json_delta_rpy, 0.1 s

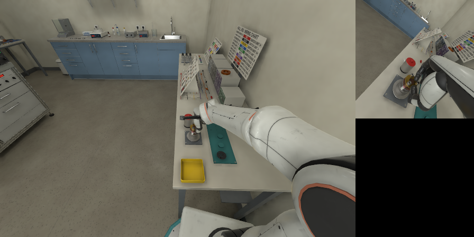R 568 186 113, 6 1 -100, 98 19 6, 7, tips 25 47 155, 25 89 157, 9 62 105, -14 57 94, -30 56 85. Camera 22 176 682, 72 17 -68, 23 -97 0

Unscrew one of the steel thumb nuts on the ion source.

{"arm": {"position": {"x": 9.7, "y": -2.6, "z": 0.1}, "grip": 0.03, "index": {"index_x": 0.5, "index_y": -1.7, "index_z": -0.5}}}
